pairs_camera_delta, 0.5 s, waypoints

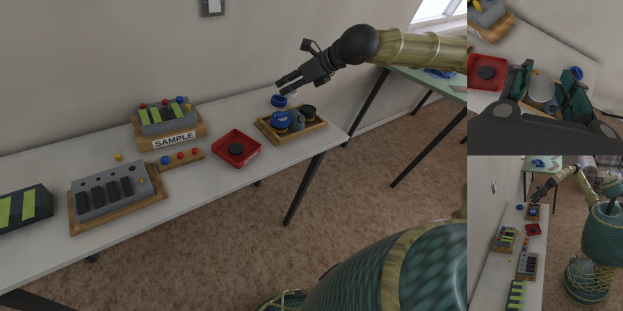R 180 -234 726, -49 12 86, 74 -47 48, 52. Base. Camera 568, 5 -68 -73

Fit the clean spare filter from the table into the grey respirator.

position x=+144 y=+27 z=+103 rotation rx=+1.9 ry=+7.1 rz=+10.9 grip=-4 | base forward=+0 left=+0 turn_left=+0.0
